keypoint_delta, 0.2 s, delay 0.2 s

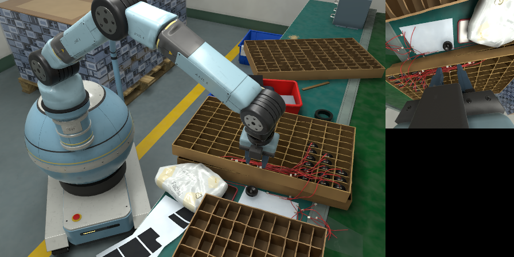R 184 661 655, 9 96 25, -93 0 37, 36. Camera 823, 0 64 77, 100 0 0

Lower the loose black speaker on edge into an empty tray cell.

R541510534465509438486510429
